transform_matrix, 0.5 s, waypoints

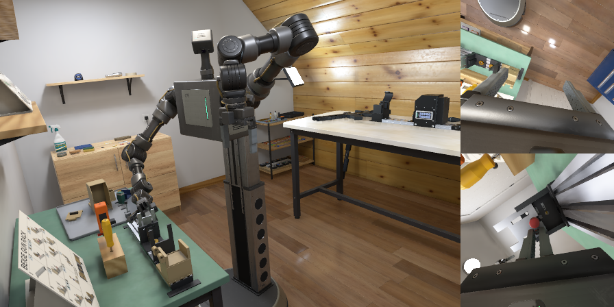R 488 92 937, 30 95 -13, -32 -3 -95, 10. L 353 513 1282, 0 0 -100, 0 100 0, 110. Base. Camera 990 1221 1527, -62 -74 -27, -74 66 -9
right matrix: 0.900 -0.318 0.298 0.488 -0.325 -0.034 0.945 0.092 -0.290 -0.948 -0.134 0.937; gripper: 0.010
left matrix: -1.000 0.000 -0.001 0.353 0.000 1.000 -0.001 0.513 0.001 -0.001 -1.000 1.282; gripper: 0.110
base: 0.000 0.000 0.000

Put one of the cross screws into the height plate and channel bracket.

right matrix: 0.889 -0.353 0.292 0.489 -0.321 -0.024 0.947 0.097 -0.327 -0.935 -0.135 0.938; gripper: 0.000
left matrix: -1.000 0.000 0.000 0.353 0.000 1.000 0.000 0.513 0.000 0.000 -1.000 1.282
